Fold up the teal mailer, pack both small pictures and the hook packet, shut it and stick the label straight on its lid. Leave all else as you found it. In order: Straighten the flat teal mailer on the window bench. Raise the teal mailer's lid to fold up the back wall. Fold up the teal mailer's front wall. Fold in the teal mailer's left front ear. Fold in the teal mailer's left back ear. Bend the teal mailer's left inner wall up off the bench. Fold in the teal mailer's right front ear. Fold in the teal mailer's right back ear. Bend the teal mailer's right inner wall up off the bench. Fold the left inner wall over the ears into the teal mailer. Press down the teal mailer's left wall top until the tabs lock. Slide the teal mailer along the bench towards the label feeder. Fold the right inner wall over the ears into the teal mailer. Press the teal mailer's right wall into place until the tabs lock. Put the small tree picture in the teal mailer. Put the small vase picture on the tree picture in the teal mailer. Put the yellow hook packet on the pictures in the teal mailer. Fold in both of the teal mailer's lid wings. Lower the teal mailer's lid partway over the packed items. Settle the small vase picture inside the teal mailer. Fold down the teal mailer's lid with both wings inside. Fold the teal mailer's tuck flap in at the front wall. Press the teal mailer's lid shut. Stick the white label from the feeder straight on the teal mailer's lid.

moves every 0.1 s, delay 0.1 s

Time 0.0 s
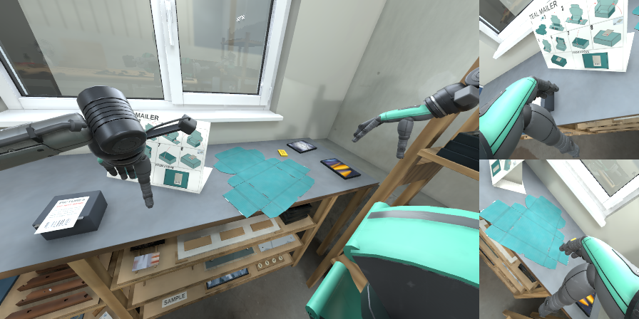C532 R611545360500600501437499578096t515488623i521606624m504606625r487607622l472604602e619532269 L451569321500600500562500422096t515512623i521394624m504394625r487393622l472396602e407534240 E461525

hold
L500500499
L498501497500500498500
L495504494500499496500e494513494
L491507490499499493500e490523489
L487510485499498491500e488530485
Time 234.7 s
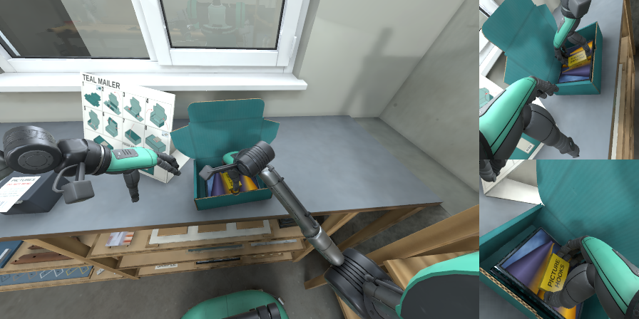C546 R498606334499600503463497593065t515507624i521587625m504588625r488585622l472584609e565601263 L450589312505600505430506429096t515512623i521395624m504394625r488393621l471396602e377551229 E488536

R500500500t500503500i500498500m500499500r500499500
Rt500499500i500501500m500501500r500501500l500501500
Rt500499500m500502500r500502500l500502500
Rt500499500i500502500m500502500r500503500l500503500
Rt500498500i500503500m500503500r500503500l500501500
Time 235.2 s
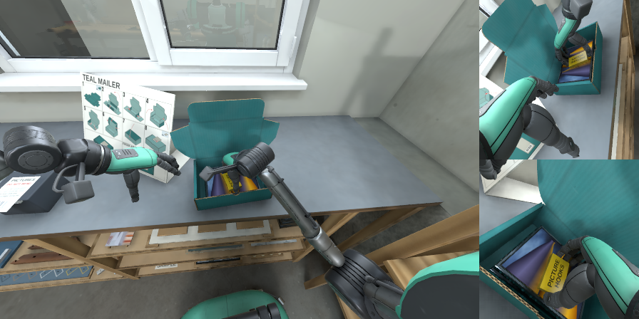C546 R498607334499600503463497593069t515505624i521588625m504589625r487586622l472585609e565601263 L450589312505600505430506429096t515512623i521395624m504394625r488393621l471396602e377551229 E488536

Rt500494500i500506500m500505500r500507500l500506499
Rt500492500i500507500m500506500r500509500l500510497
Rt500494500l500509497
hold
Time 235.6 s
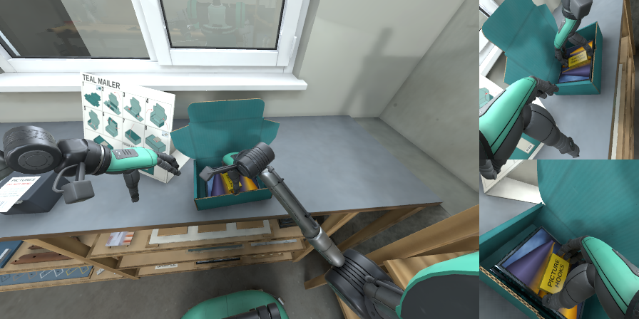C546 R498607334499600503463497593080t515500624i521594625m504594625r487593622l472593608e565601263 L450589312505600505430506429096t515512623i521395624m504394625r488393621l471396602e377551229 E488536

hold
hold
R500489499
R501479498
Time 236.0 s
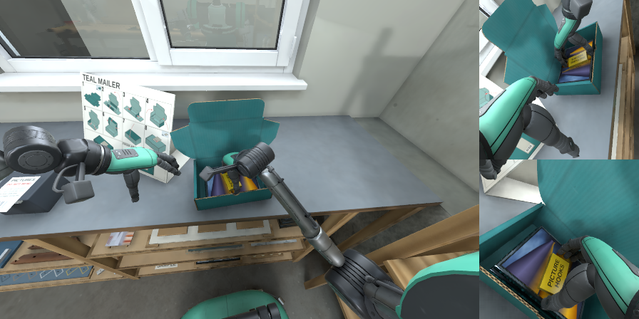C546 R498607334499600503463497593085t515497624i521596625m504596625r487597622l472597606e565601263 L450589312505600505430506429096t515512623i521395624m504394625r488393621l471396602e377551229 E488536

R502473497500498500500
R504473496500495500500t500498500i500503500m500503500r500503500l500503499
R511474494500489500500t500492499i500506500m500509500r500508500l500507496
R518475493500484500500t500491499i500506500m500510500l500507496
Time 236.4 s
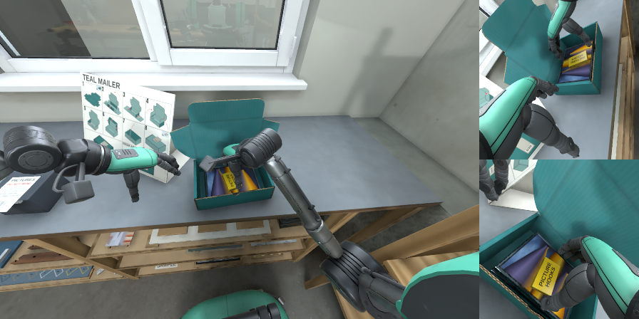C546 R499596332499600503459497591088t515495624i521598625m504598625r487598622l472598606e563600267 L450589312505600505430506429096t515512623i521395624m504394625r488393621l471396602e377551229 E488536

R521478495502481499500i500505499r500507500
R520481500504480499500i500503499
R517484504505480498500
R516485506505481498500
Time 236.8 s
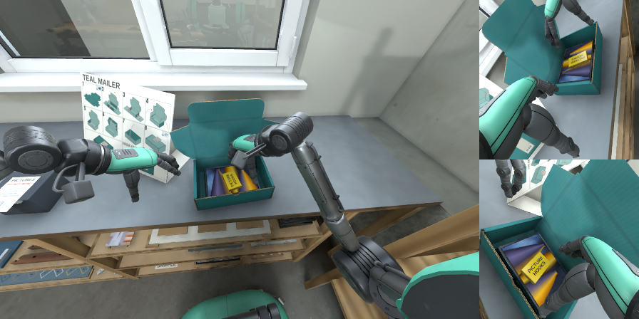C546 R507587331499600507436494577096t515487623i521602625m504606625r487607622l472604602e570598270 L450589312505600505430506429096t515512623i521395624m504394625r488393621l471396602e377551229 E488536

R515486508505481498500
R515487508506481498500 L501499500500501500500
R515488508506481498500 L504495503503506502500
R515490507506481499500i500503499 L508491506506511503500
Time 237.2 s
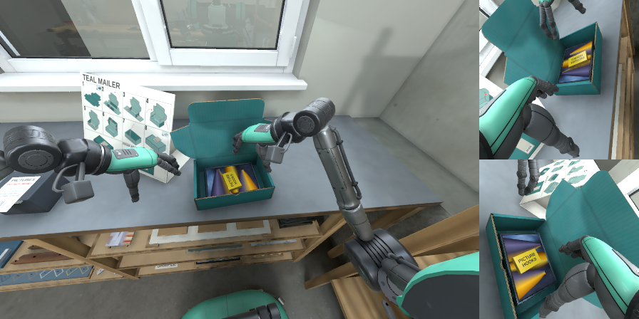C546 R513582334500599515417492556096t515487623i521603625m504607625r487607622l472604602e576594273 L450589312505600505429507430096t515512623i521395624m504394625r488393621l471396602e377551229 E488536

R515491506506481499500 L510490508508515504500
R514492506506481499500 L511490508508516504500
R514493506506481498500 L510489508508516504500
R513494505506481498500 L510489507508515504500
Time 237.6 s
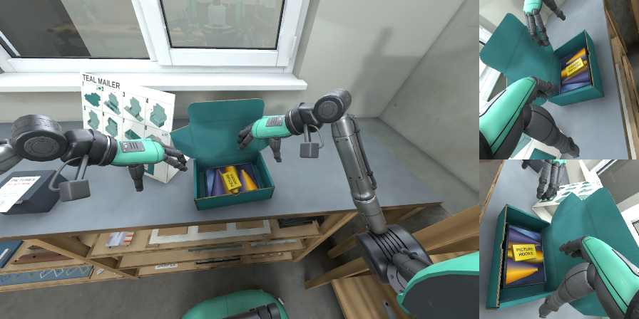C546 R519578337497597523405490530096t515487623i521605625m504607625r487607622l472604602e581591274 L454585316501599515416509447096t515512623i521395624m504394625r488393621l471396602e379553233 E488536

R513495504506481498500 L510490508508515504500
R514496504506482499500e505495503 L510490508508515504500
R514496505506482499500 L510489508508516504500
R512496505506481499500 L509489508508516504500
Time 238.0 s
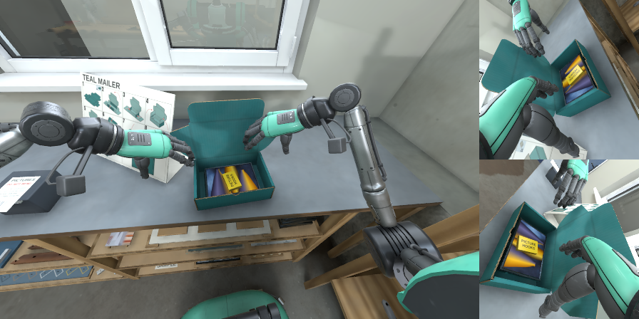C546 R524576339492595530400491503096t515487623i521605625m504607625r487607622l472604602e585588276 L458581320500597526406509468096t515512623i521395624m504394625r488393621l471396602e381555239 E488536

R512496505506481499500 L509490508508515504500
R512497505506481499500 L508491508507515504500e505498513
R511497506506481499500e512486507 L507491509507516503500
R510497507506480499500e513484509 L505492510507516503500
